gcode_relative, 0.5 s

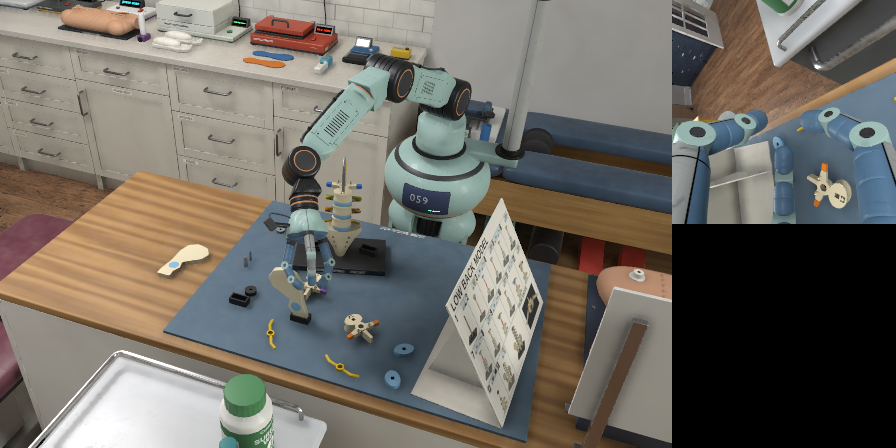R 812 -91 209, 68 37 -64, -56 -31 -77, 34, tips 0 -25 147, 22 13 146, -21 12 147. Base. Camera 1750 282 1054, -78 -27 -57, -35 94 3

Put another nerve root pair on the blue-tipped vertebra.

G91 G1 X0.0 Y0.0 Z0.0 A0.0 B0.0 C0.0 S34.2
M100 (base) 1.2 62.6 -0.5
